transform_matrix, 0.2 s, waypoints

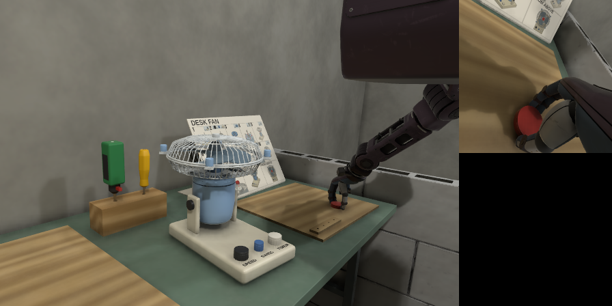R 466 -459 21, 0 0 -100, 94 -35 0, 40, tips 13 12 105, 20 65 106, 5 65 105, -9 34 56, -18 33 51. Base. Camera -127 381 363, 81 -55 -20, -56 -83 4
matrix: 0.348 0.938 0.002 0.466 0.938 -0.348 0.001 -0.459 0.001 0.002 -1.000 0.021; gripper: 0.040; thumb: 0.013 0.012 0.105; index: 0.020 0.065 0.106; middle: 0.005 0.065 0.105; ring: -0.009 0.034 0.056; little: -0.018 0.033 0.051
base: 0.000 0.000 0.000

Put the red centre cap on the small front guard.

matrix: 0.348 0.938 0.002 0.466 0.938 -0.348 0.000 -0.459 0.001 0.002 -1.000 0.021; gripper: 0.036; thumb: 0.013 0.015 0.104; index: 0.020 0.061 0.106; middle: 0.005 0.062 0.105; little: -0.018 0.033 0.050
base: 0.000 0.000 0.001
